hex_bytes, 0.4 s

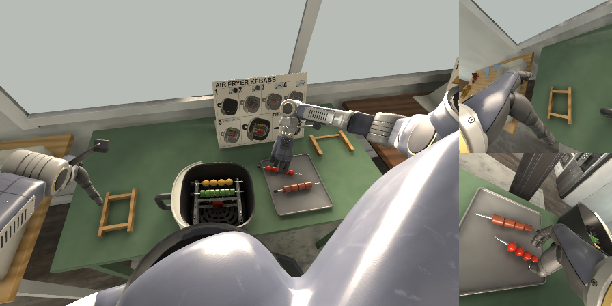R 218 717 473, 0 100 0, -23 0 -97, 36, tips 15 21 124, 24 72 125, 6 72 125, -10 40 66, -21 39 59. L -385 500 272, 0 100 0, 69 0 -73, 96, tips 17 31 114, 23 -122 116, 4 -123 122, -14 -122 116, -34 -117 93. Base. Camera 1573, 0 80 60, 100 0 0

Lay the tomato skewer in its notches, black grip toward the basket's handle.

7FD7FC9518008008009F8800800800800800800800800800800800800800800800800800800800800800000800800800800800800800800800800800800800800800800800800
